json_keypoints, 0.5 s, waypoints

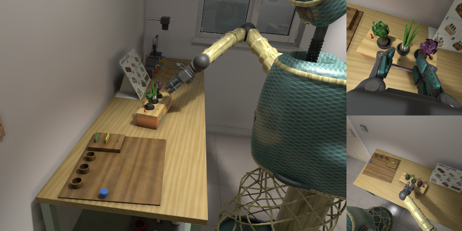R 655 -257 191, 68 4 -73, 6 -100 0, 54. Base. Camera 349 1071 735, 18 -87 -47, -97 -24 8
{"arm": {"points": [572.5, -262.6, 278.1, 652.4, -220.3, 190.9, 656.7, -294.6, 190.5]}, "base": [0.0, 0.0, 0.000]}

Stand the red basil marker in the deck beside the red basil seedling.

{"arm": {"points": [584.8, -329.4, 253.3, 666.2, -292.2, 165.5, 667.0, -364.7, 165.5]}, "base": [-0.1, 0.0, 0.000]}
